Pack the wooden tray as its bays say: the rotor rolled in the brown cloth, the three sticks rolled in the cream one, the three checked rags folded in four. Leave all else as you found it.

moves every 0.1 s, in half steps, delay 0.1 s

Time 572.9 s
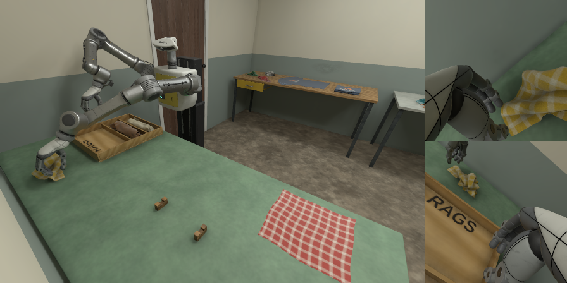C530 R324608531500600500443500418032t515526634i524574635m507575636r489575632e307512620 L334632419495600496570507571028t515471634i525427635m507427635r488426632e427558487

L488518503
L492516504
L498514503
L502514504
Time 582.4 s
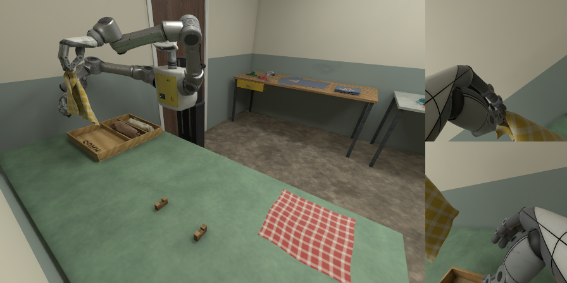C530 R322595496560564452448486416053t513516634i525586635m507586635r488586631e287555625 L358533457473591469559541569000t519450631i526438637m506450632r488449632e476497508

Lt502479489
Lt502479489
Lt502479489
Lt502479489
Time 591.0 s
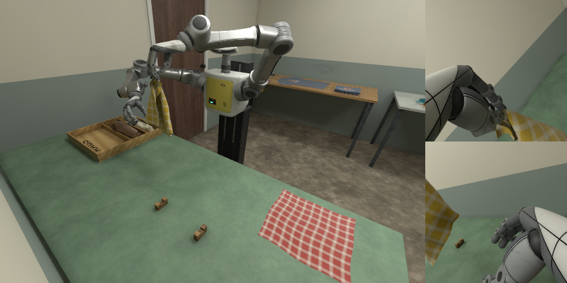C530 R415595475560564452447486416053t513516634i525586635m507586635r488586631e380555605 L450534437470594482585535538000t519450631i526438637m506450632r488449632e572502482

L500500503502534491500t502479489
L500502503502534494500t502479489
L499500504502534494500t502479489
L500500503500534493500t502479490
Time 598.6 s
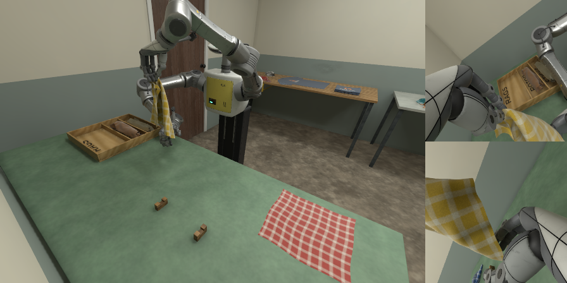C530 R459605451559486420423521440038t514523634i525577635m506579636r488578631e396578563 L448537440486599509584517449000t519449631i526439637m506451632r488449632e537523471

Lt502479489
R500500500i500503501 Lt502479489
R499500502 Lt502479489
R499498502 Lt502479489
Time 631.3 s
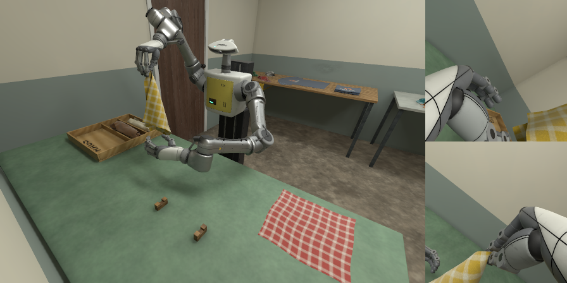C530 R434537463484595473450468419000t518547634i526557637m505550634r488552631e442486584 L443599435444486581582500557049t513482634i525417636m507417635r489416632e564612460

Rt504530485
Rt504530485
Rt504530485
Rt504530485
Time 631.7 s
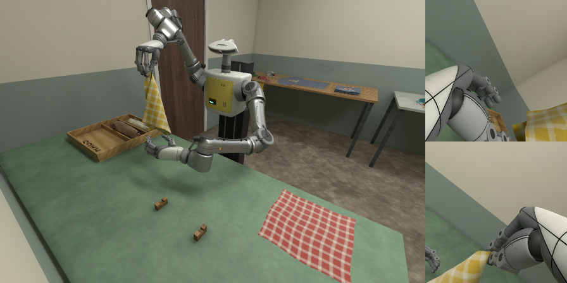C530 R434537463484595473450468419000t518547634i526557637m505550634r488552631e442486584 L443599435444486581582500557049t513482634i525417636m507417635r489416632e564612460

Rt504530485
Rt504530485
Rt504530485
Rt504530485
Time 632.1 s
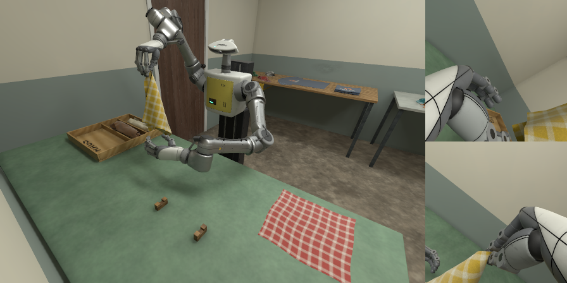C530 R434537463484595473450468419000t518547634i526557637m505550634r488552631e442486584 L443599435444486581582500557049t513482634i525417636m507417635r489416632e564612460

Rt504530485
Rt504530485
Rt504530485
Rt504530485
Rt504530485
Rt504530485
Rt504530485
Rt504530485
Rt504530485
Rt504530485
Rt504530485
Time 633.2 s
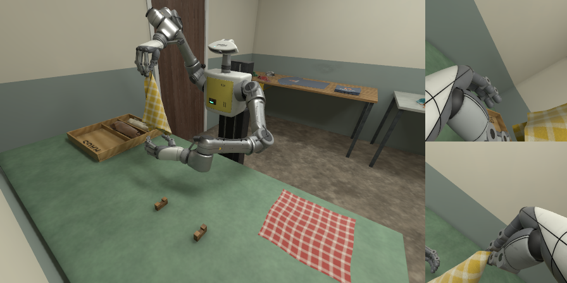C530 R434537463484595473450468419000t518547634i526557637m505550634r488552631e442486584 L443599435444486581582500557049t513482634i525417636m507417635r489416632e564612460

Rt504530485
Rt504530485
Rt504530485
Rt504530485
Rt504530485
Rt504530485
Rt504530485
Rt504530485
Rt504530485
Rt504530485
Rt504530485
Rt504530485
Rt504530485
Rt504530485
Rt504530485
Rt504530485
Rt504530485
Rt504530485
Rt504530485
Rt504530485
Rt504530485
Rt504530485
Rt504530485
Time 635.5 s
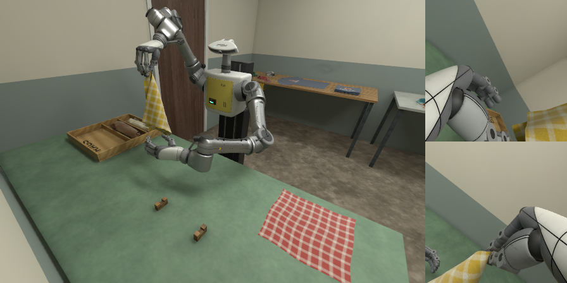C530 R434537463484595473450468419000t518547634i526557637m505550634r488552631e442486584 L443599435444486581582500557049t513482634i525417636m507417635r489416632e564612460

Rt504530485
Rt504530485
Rt504530485
Rt504530485
Rt504530485
Rt504530485
Rt504530485
Rt504530485
Rt504530485
Rt504530485
Rt504530485
Rt504530485
Rt504530485
Rt504530485
Rt504530485
Rt504530485
Rt504530485
Rt504530485
Rt504530485
Rt504530485
Rt504530485
Rt504530485
Rt504530485
Rt504530485
Rt504530485
Rt504530485
Rt504530485
Rt504530485
Rt504530485
Rt504530485
Rt504530485
Rt504530485
Rt504530485
Rt504530485
R499498504500498500500t504530485e483510492
R499498504500496500500t504530485e475514493
R498500503500494500500t504530485e471516495
R499500504500490500500t504530485
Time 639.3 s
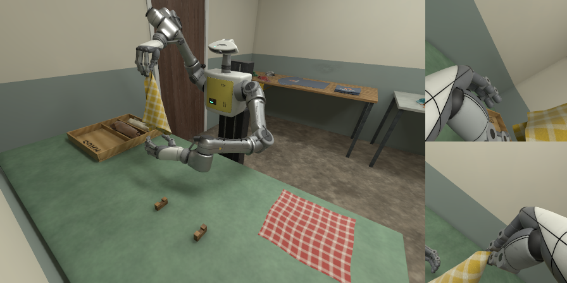C530 R434537463484595473451469419000t518547634i526557637m505550634r488552631e439487584 L444599435444486581582500557049t513482634i525417636m507417635r489416632e564612460

R499498504500488500500t504530485
R499498504500486500500t504530485
R499498504500484500500t504530485
R499498504498482499500t504530485
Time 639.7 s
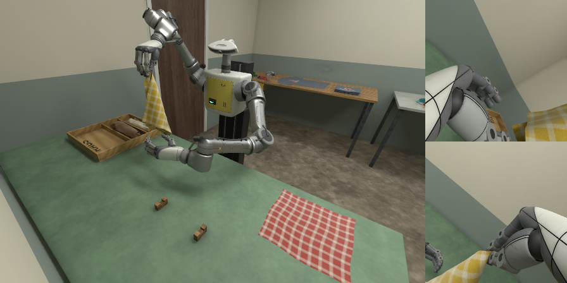C530 R434537463486595472458469415000t518547634i526557637m505550634r488552631e434489585 L443599435444486581582500557049t513482634i525417636m507417635r489416632e564612460

R498498503500482497500t504530485
R498498503501480498500t504530485
R499498504500478500500t504530485
R498498506498478499500t504530485
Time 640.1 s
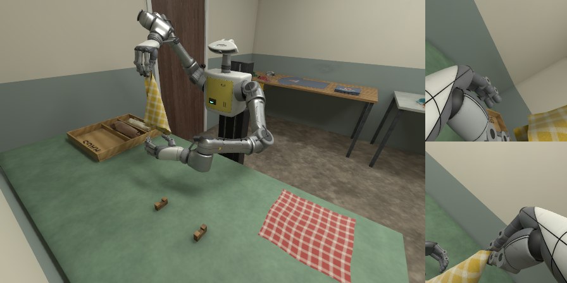C530 R434537463490595471470469410000t518547634i526557637m505550634r488552631e427493586 L443599435444486581582500557049t513482634i525417636m507417635r489416632e564612460

R498498506498480499500t504530485
R498498503500480500500t504530485
R500500503500480500500t504530485
R500500503498480499500t504530485
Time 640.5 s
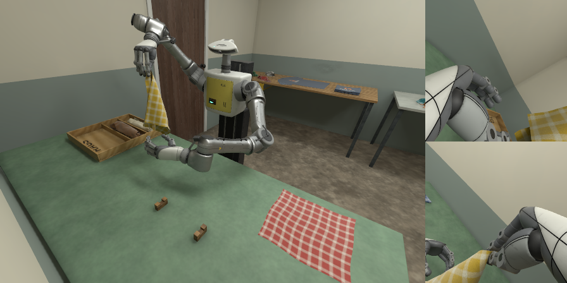C530 R434537463495595469485469406000t518548634i526557637m505550634r488552631e419498587 L443599435444486581582500557049t513482634i525417636m507417635r489416632e564612460

R499498504500482497500t504530485
R498498503501484498500t504530485
R498498503500484500500t504530485
R502500504500486500500t504530485
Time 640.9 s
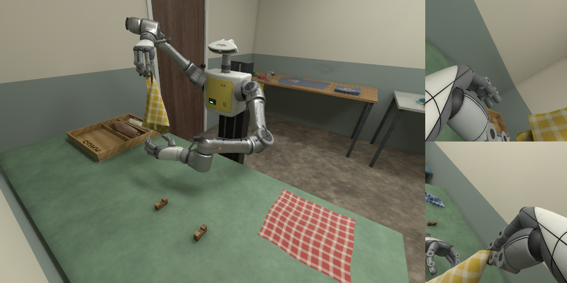C530 R433537463499595469497469405000t518548634i526557637m505550634r488552631e412504587 L443599435444486581582500557049t513482634i525417636m507417635r489416632e564612460

R502500504500490500500t504530485e472540484
R500498503498494499500t504530485e469544481
R498500503498496499500t504530485e477536484
Rt504530485e487522487
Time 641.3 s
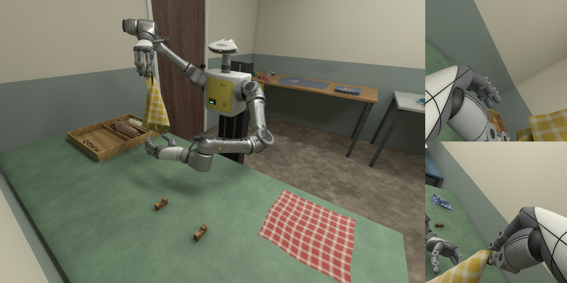C530 R434537463501595469504469405000t518548634i526557637m505550634r488552631e407511585 L444599435443486581582500557049t513482634i525417636m507417635r489416632e564612460

R502496504t504530485
Rt504530485
R500498503t504530485
Rt504530485
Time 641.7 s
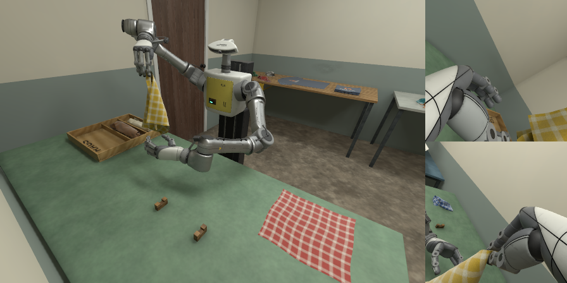C530 R434537463502595468505468405000t518548634i526557637m505550634r488552631e405513585 L443599435444486581582500557049t513482634i525417636m507417635r489416632e564612460

Rt504530485
Rt504530485
Rt504530485
Rt504530485
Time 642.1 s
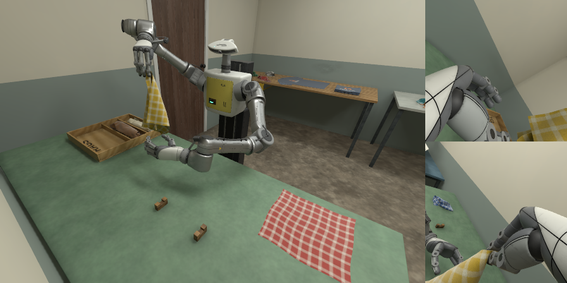C530 R433537463502595469505468405000t518548634i526557637m505550634r488552631e405513584 L443599435444486581582500557049t513482634i525417636m507417635r489416632e564612460

Rt504530485
Rt504530485
Rt504530485
Rt504530485
Rt504530485
Rt504530485
Rt504530485
Rt504530485
Rt504530485
Rt504530485
Rt504530485
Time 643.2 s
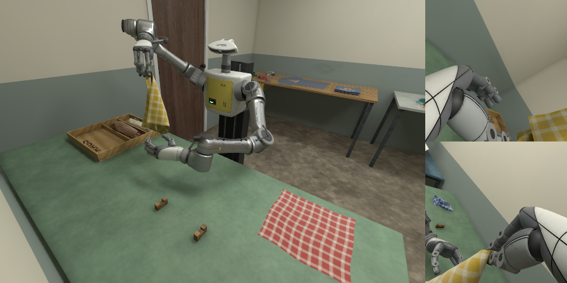C530 R433537463502595469505468405000t518548634i526557637m505550634r488552631e405513584 L443599435444486581582500557049t513482634i525417636m507417635r489416632e564612460

Rt504530485
Rt504530485
Rt504530485
Rt504530485
Rt504530485
Rt504530485
Rt504530485
Rt504530485
Rt504530485
Rt504530485
Rt504530485
Rt504530485
Rt504530485
Rt504530485
Rt504530485
Rt504530485
Rt504530485
Rt504530485
Rt504530485
Rt504530485
Rt504530485
Rt504530485
Rt504530485
Rt504530485
Rt504530485
Rt504530485
Rt504530485
Rt504530485
Rt504530485
Rt504530485
Rt504530485
Rt504530485
Rt504530485
Rt504530485
Rt504530485
Rt504530485
Rt504530485
Rt504530485
Rt504530485
Rt504530485
Rt504530485
Rt504530485
Rt504530485
Rt504530485
Rt504530485
Rt504530485
Rt504530485
Rt504530485
Rt504530485
Rt504530485
Rt504530485
Rt504530485
Rt504530485
Rt504530485
Rt504530485
Rt504530485
Rt504530485
Rt504530485 Lt500499500i500501500r500501500
Rt504530485 L506496515503504502500t500498500r500502500
Rt504530485 L514496534509510505500t500493499i500504499m500502499r500503500e497530513
Rt504530485 L517496543511514506500t500498500i500502500m500502500r500502500e497538518
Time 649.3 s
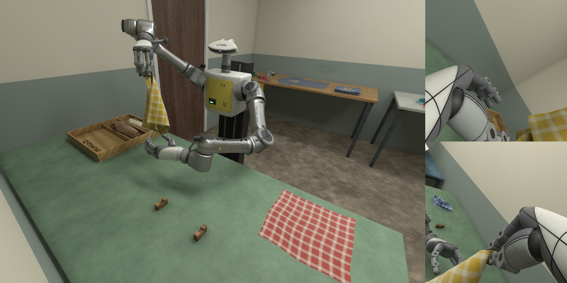C530 R433537463502595469505468405000t518548634i526557637m505550634r488552631e405513584 L444599436445485582583500556048t513481634i525417636m507417635r489417632e565612460

Rt504530485 L514494541511516509500t500498500m500501500r500503500e487536517
Rt504530485 L505492536508512506500t500491499i500505500m500503500e485528513
Rt504530485 L498494532505506504500t500499500i500502500m500501500e491518508
Rt504530485 L495490529t500499500i500503500m500504500r500502500e495506504
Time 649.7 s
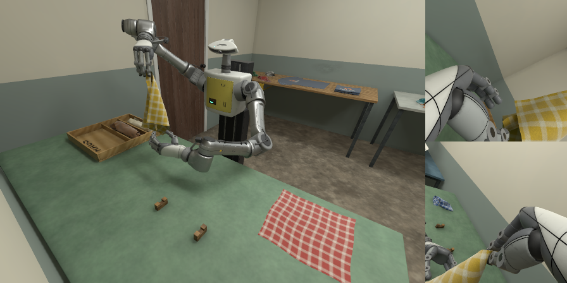C530 R433537463502595469505468405000t518548634i526557637m505550634r488552631e405513584 L447598444453477585588500548040t514476634i525421635m506419635r489421632e565620464

Rt504530485 L491490528500502500500t500498500i500503500m500501500r500503500e495502504
Rt504530485 L486490527t501488498i500507499m500503500r500503500e492502501
Rt504530485 L482492527t500499500i500501500e487502500
Rt504530485 L485492519t500499500i500502500
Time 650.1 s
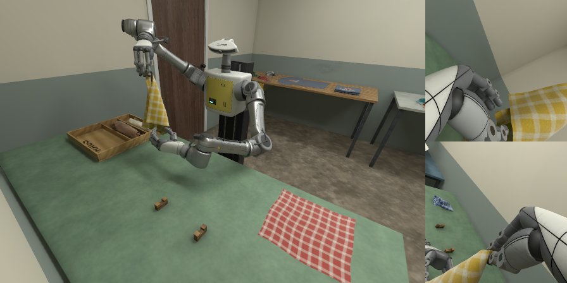C530 R434537463502595469505468405000t518548634i526557637m505550634r488552631e405513584 L445596450455476586588500547030t515470633i525426635m506422635r489424632e565621464

Rt504530485 L493494510t499506501i500498500m500502500
Rt504530485 Li500499500
Rt504530485
Rt504530485 Li500499500r500501500
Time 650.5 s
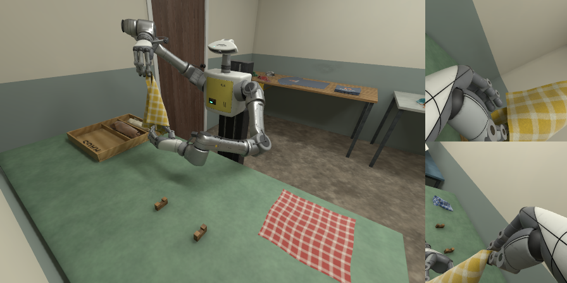C530 R433537463502595469505468405000t518548634i526557637m505550634r488552631e405513584 L443596452455476586588500547031t515472634i525426635m506424635r489425632e564621464

Rt504530485 Lt500497500i500503500m500503500r500504500
Rt504530485 Lt501496500i500504500m500504500r500505500
Rt504530485 Lm500504500r500505500
Rt504530485 Lt500497500i500504500m500504500r500506500
Rt504530485 Lt500497500i500504500m500504500r500506500
